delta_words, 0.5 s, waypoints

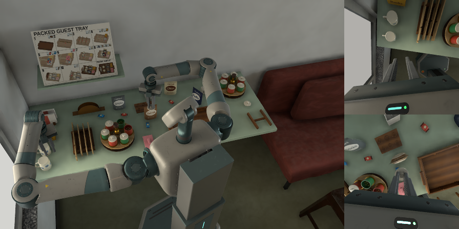R -80 1394 1289, 1 100 0, 98 -1 -22, 15. L -579 1319 888, 0 100 0, 84 0 54, 30. Base. Camera 1558, 3 75 66, 100 -4 0

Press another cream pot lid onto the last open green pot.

R left 173 down 9 near 56 tipleft 1 close 8 L right 0 B500500500
